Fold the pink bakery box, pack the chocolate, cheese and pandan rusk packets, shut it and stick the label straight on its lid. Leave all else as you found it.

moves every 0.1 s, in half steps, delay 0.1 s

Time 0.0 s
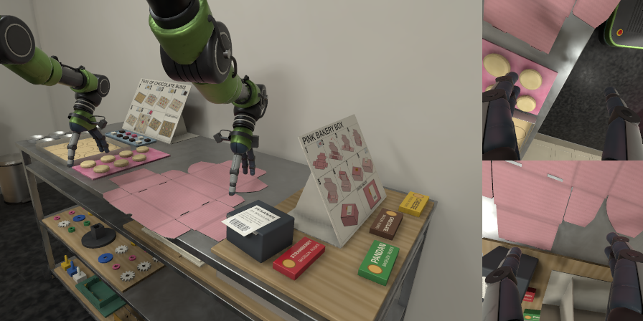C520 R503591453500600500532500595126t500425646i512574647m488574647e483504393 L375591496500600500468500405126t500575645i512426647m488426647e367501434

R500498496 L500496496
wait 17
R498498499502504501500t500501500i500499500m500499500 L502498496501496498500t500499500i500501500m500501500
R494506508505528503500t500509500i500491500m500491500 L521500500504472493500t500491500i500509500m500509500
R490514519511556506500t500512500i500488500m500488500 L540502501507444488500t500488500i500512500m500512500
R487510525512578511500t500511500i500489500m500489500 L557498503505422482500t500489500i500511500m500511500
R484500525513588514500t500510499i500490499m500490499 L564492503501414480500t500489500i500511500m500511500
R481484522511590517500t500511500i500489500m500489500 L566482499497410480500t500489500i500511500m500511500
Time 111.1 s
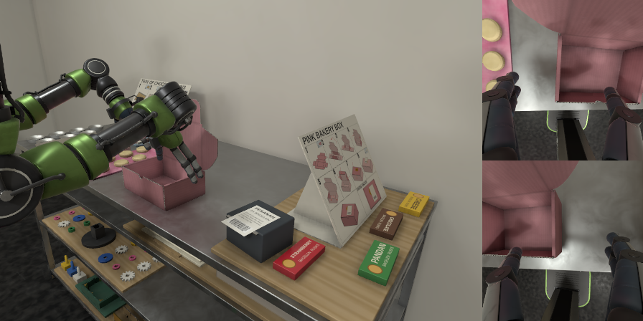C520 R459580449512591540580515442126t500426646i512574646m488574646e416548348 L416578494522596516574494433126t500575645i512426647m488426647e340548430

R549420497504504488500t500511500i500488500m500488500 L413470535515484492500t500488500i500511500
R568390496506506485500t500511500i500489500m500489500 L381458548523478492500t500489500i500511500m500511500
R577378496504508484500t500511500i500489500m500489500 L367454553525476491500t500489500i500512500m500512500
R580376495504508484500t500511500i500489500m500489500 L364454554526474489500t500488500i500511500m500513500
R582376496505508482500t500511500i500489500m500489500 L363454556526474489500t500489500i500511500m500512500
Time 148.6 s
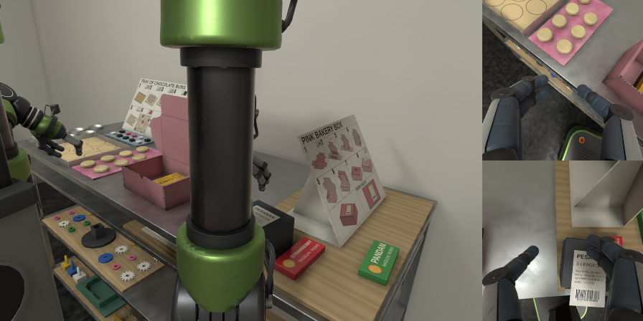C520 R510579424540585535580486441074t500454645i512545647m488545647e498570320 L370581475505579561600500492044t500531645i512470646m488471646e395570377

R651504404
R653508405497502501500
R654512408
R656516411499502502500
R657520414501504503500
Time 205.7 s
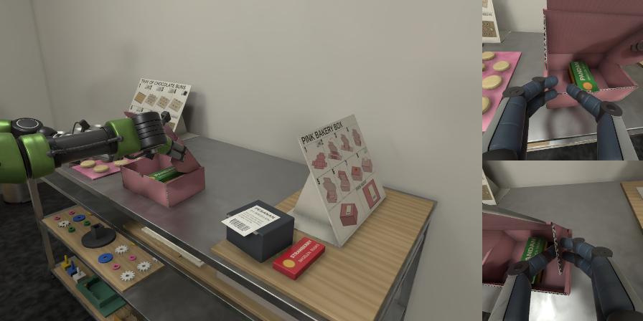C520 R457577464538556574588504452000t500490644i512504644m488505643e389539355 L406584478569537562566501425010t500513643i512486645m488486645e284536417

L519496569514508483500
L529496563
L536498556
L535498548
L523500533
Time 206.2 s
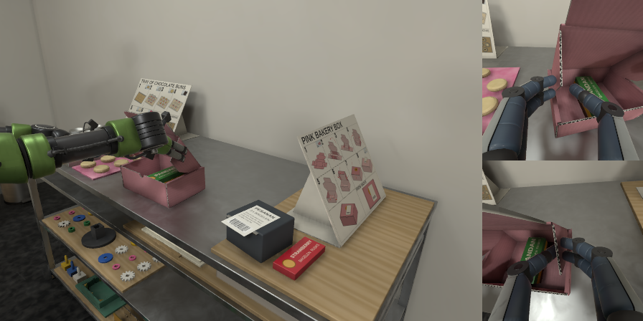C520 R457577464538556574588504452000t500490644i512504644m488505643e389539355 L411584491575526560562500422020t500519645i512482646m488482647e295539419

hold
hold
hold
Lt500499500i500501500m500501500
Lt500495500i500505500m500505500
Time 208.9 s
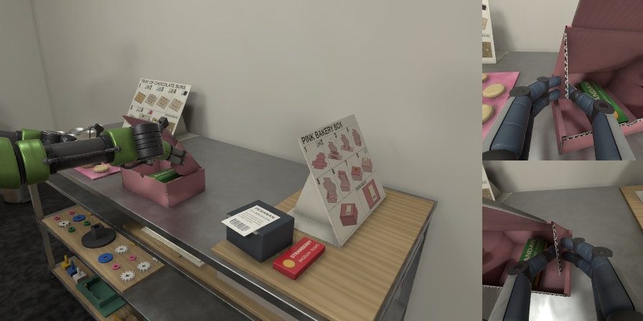C520 R457580464540550577588503453000t500490644i512504644m488505643e388540353 L414586494576519562563502422000t500506644i512491646m488492646e300539423

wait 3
Rt500514494i500482490m500497499
Rt500504499i500494498m500499500
Rt500499500i500501500m500501500
Rt500498500i500502500m500502500
Rt500497500i500503500m500503500
Rt500496500i500505500m500505500
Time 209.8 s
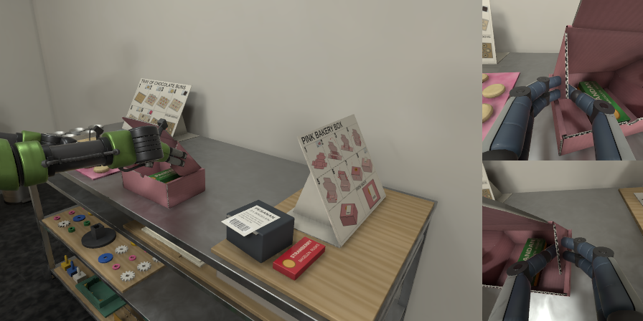C520 R457580464540549577588503453001t500488645i512506645m488506644e388540353 L414587494576518562563502422000t500506644i512491646m488492646e300540423

Rt500491500i500513501m500510502
Rm500511502
Ri500509501m500509502
Rt500498500i500504501
Rt500499501i500502501m500503501
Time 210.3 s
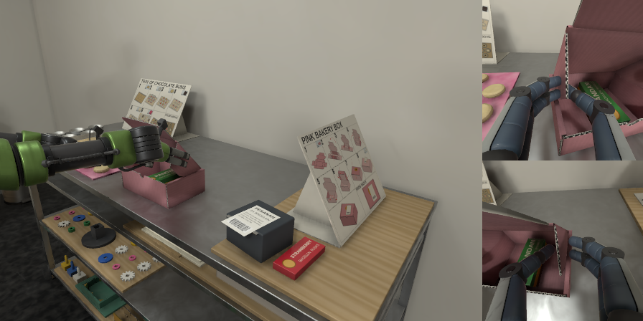C520 R457580464540549578588502453022t500479645i512519646m488518645e388540353 L414587494576518562563502422000t500506644i512491646m488492646e300540423

hold
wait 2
R487500482t500501500
R477502463t500505498i500497499m500497499
R461504442500498500500t500502500i500498500m500499500
R450502432501494498500t500504498i500497499m500497499
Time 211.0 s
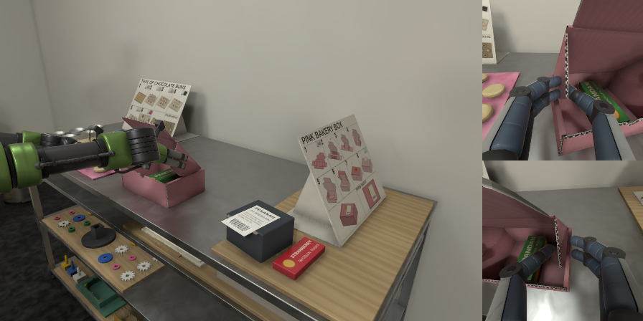C520 R455580461540549577588502453022t500480645i512519646m488519646e386540351 L414587494576518562563502422000t500506644i512491646m488492646e300540423

R433494426498484499500t500508498i500494499m500494499
R424478430494478499500t500499501i500500501m500500501
R429444459482480504500i500502501m500502501
R440412493468488510500 Lt500480489i500519491m500520490
R451388519458494514500
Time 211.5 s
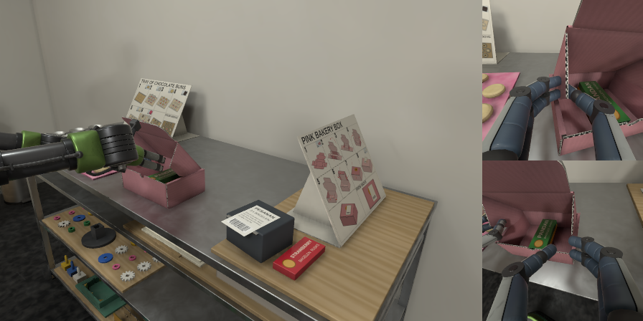C520 R441576448532553579593501462019t500481645i512518647m488518646e375540342 L414587494576518562563502422000t500506644i512491646m488492646e300540423

R456380531455498517500
R458380536454502518500
R457386543456502519500
R454406557457502518500
R450428576459502517500
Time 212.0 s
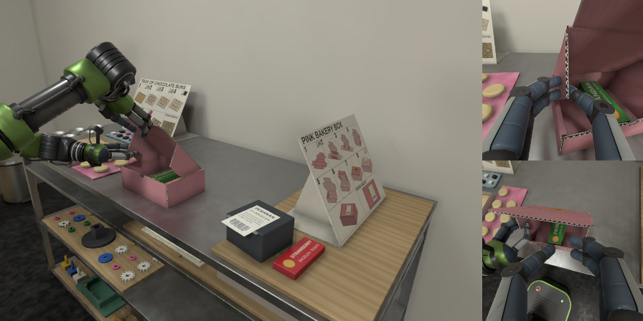C520 R432553455523578558593500463022t500480646i512519647m488519646e384540350 L414587494576518562563502423000t500506644i512491646m488492646e300540423

R448454592462500516500
R446472600465500515500
R446482605467500514500
R449486600471500512500
R461488572480500507500
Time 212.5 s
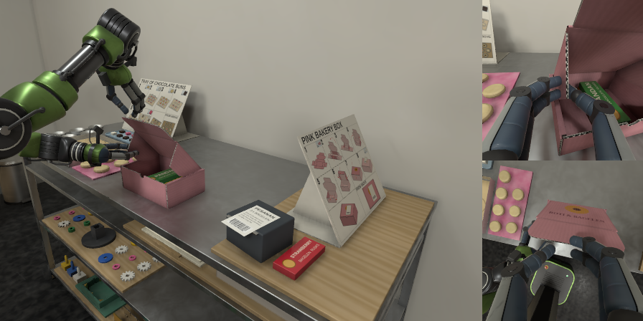C520 R422546474514593535593500463022t500480646i512519647m488519647e396534376 L414587494576518562563502423000t500506644i512491646m488492646e300540423

hold
hold
hold
hold
hold
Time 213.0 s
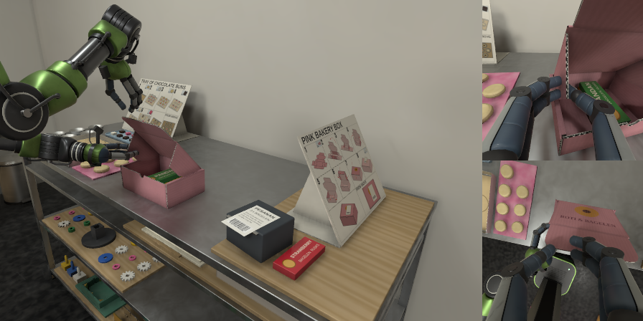C520 R418545481512595529593500462022t500480646i512519647m488519647e398530386 L414587494576518562563502422000t500506644i512491646m488492646e300540423

hold
hold
R501500498
R502500496
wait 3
R498514499499500502500
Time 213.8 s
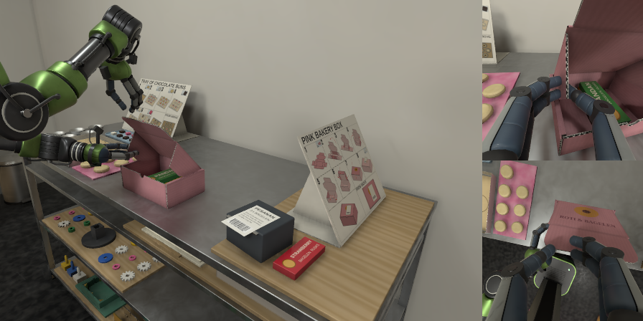C520 R418545481512595529593500463022t500480646i512519647m488519647e398530386 L414587494576518562563502422000t500506644i512491646m488492646e300540423

R496528498
R493536492508498498500
R488532484517498493500
R484528475529494488500
R481524472536490488500
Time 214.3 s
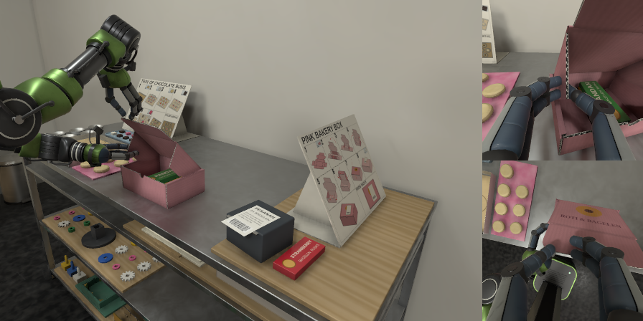C520 R417551480513593534593500463022t500480646i512519647m488519646e396532382 L414587494576518562563502422000t500507644i512491646m488492646e300540423

R482526470542486486500
R484528471544486485500
R486530472546484486500
R486530475542486489500m500501501
R490524481530490491500
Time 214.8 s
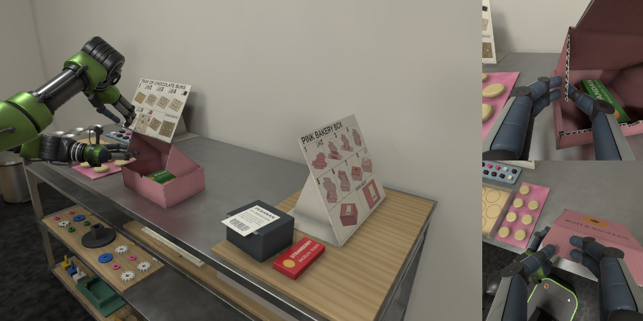C520 R414555475517578561596500473021t500480646i512519647m488518646e389538364 L414587494576518562563502422000t500507644i512492645m488492646e300540423

R495514488516494495500
hold
hold
Rm500503502
Rm500504502 Lt500480489i500517492
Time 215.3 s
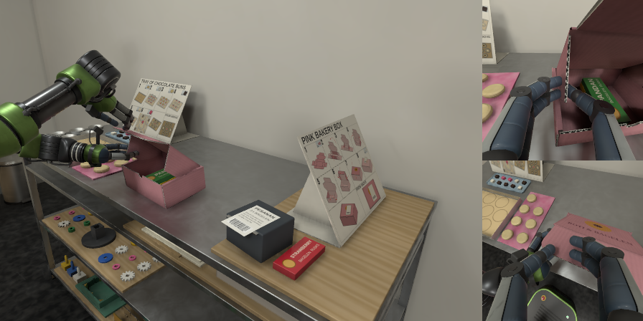C520 R413557474517571569597500476021t500480646i512519647m488517646e385540356 L414587494576518562563502422000t500507644i512492645m488492646e300540423

R499512497507498499500
R500524496520492497500m500504501
R501536494530486495500
R502542492537480495500m500504501
R502542492541480495500
